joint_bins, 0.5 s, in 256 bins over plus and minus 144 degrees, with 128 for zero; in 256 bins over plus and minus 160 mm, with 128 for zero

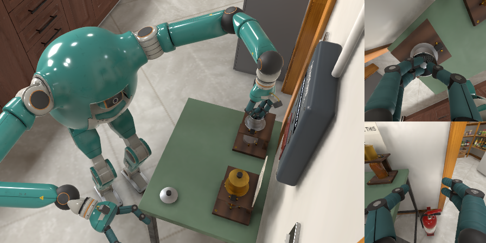R joints 71 84 -44 118 27 -24 152, 645 -195 121, 83 49 -28, 51 -86 -1, 66, tips 0 -42 146, 12 41 146, -12 41 147. L joints 134 83 -89 82 -72 99 -71, 559 356 175, 0 0 -100, -15 -99 0, 4, tips 0 11 145, 12 -12 146, -12 -9 146. Torso joints 342. Base. Camera 1004 -320 1098, -49 38 -78, 61 79 0

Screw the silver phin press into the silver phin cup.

128 128 128 128 128 128 128 136 128 128 128 128 128 128 128 128 128 126 129 131 129 127 129 72 0 128 134 130 128 122 130 128 124 130 128 128 128 128
